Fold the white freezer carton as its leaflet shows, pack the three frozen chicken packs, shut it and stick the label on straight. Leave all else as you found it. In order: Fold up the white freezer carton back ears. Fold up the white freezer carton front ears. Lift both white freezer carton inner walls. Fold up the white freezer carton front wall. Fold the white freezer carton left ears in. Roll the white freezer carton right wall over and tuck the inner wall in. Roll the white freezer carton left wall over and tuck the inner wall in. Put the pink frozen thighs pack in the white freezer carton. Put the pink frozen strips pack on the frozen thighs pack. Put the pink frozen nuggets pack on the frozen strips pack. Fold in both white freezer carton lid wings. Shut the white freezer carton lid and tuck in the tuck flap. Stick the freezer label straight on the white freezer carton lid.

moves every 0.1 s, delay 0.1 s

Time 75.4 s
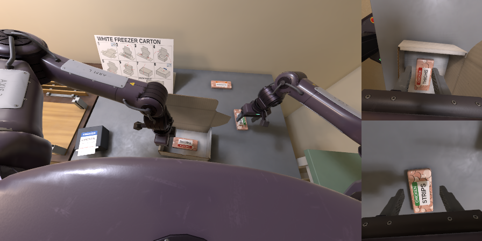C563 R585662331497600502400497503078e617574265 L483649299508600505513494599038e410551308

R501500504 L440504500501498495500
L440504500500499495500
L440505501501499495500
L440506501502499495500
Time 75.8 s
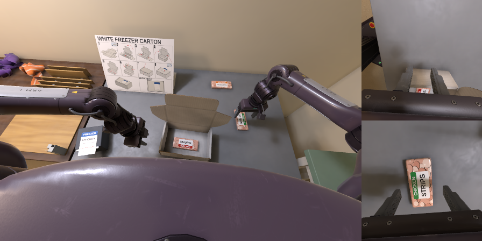C563 R585663336500600500400500502084e614573271 L457650300516598506510492599036e380550279

L440505499502500495500
L444504497503501496500
L452503496503501497500
L471501497
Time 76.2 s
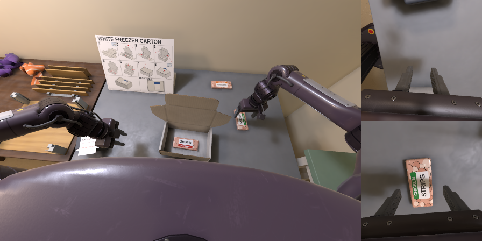C563 R586663337500600500400500502084e615573272 L432652300524597510509488599036e370551245

L490500499501500500500
hold
hold
hold
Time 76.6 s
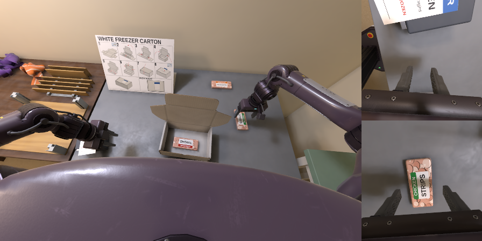C563 R586663337500600500400500502084e614573272 L424653300525596511509486599036e370550237

hold
R501499498
L501500499
hold
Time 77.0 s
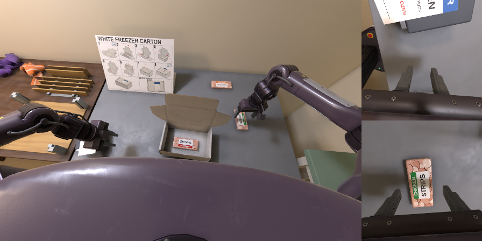C563 R586663337500600500400500502084e615573272 L424653300525596511509486599036e370550237

L501499499
hold
R501499499
R501507499
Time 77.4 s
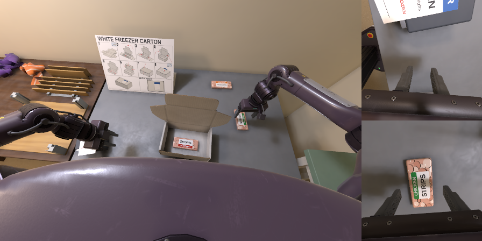C563 R586663336500600500400500502084e614573272 L424653300525596511509486599036e370550237

R501522500500501500500
R500529501500501500465
R500523500500500500500
R501512499
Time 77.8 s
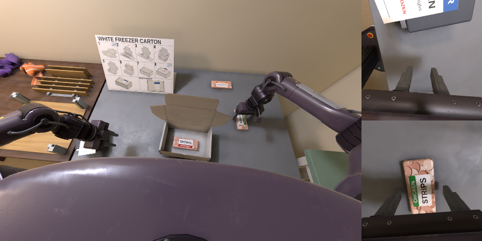C563 R586672337500600500400500503084e612576273 L424653300525596511509486599036e370550237

R500505499
hold
hold
hold
